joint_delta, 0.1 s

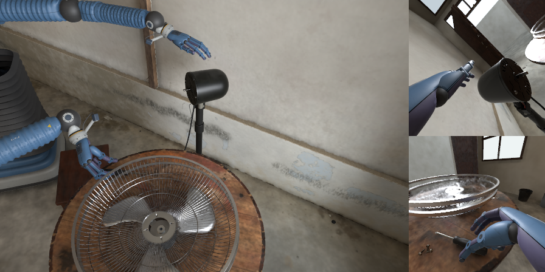R joints -1 80 16 117 25 -91 147, 657 -748 717, 66 -22 -72, -32 -95 -1, 50, tips 15 6 144, 24 70 142, 6 70 142, -9 31 70. L joints 110 -13 -81 32 84 -30 0, 1067 -359 885, 35 -34 -87, -62 61 -49, 6, tips 62 -120 84, 26 -136 133, 1 -146 137, -19 -135 133. Torso joints 126. Camera 765 -1476 1616, 23 65 -73, 96 -29 5

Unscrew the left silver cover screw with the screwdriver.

R493483487503451520528493t500502501i500498500m500498500r500500500 L499499501499501500498500t500499500i500500500m500500500r500500500
